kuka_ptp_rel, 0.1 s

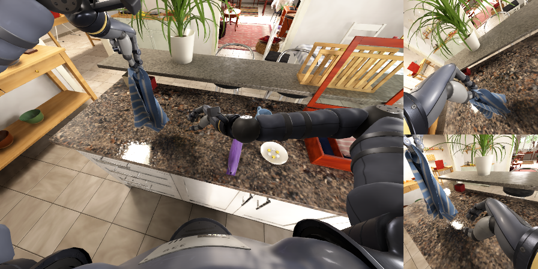R joints 81 47 -95 133 17 -53 127, 479 -5 170, 17 71 -68, 98 -7 17, 23, tips 15 28 124, 24 66 125, 6 66 126, -10 40 66, -22 39 60. L joints 102 43 -70 106 70 -88 53, 562 146 355, 13 -2 -99, -98 14 -13, 0, tips 13 -34 125, 23 -46 124, 8 -50 126, -10 -43 56, -22 -42 51. Torso joints 752. Base. Head -6 52. Camera 125 -8 547, 62 -6 -78, -10 -100 0

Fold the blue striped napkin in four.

R: PTP_REL {A1 -2.64, A2 -1.60, A3 1.16, A4 -1.16, A5 -2.53, A6 -0.25, A7 2.88}
R: GRIP(23.8)
L: PTP_REL {A1 0.01, A2 -0.02, A3 0.00, A4 0.04, A5 -0.01, A6 -0.03, A7 0.05}
